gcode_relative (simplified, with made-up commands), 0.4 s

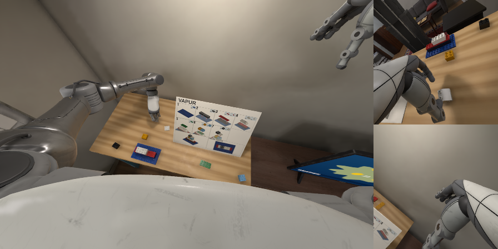R 510 -320 574, -1 -1 -100, 100 0 -1, 104, tips 9 -10 133, 25 112 135, 7 113 135, -11 113 131. L 580 262 54, -1 1 -100, 97 24 -1, 28, tips 15 -20 122, 17 -81 123, 7 -47 80, -11 -43 71. Base. Head 6 60. Camera 152 5 764, 47 5 -88, 10 -100 0

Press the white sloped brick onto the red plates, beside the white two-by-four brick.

T1 G91 G1 X0.0 Y-0.4 Z-0.1
T2 G91 G1 X-0.8 Y-1.6 Z-1.8 A-0.1 B0.1 C-2.1 S28.4
